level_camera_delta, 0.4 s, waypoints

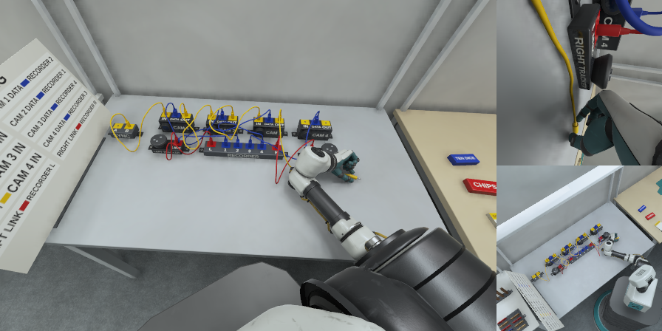R 371 611 428, 75 58 -30, 37 0 93, 12, tips 15 28 124, 15 65 126, 7 44 74, -10 40 66, -22 39 59. Base. Head -29 50. Camera 1402, 2 80 60, 100 -3 0

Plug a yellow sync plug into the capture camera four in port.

R500502500500500500495t501505500i501495500m500500500r500500500l500500500 B500500500
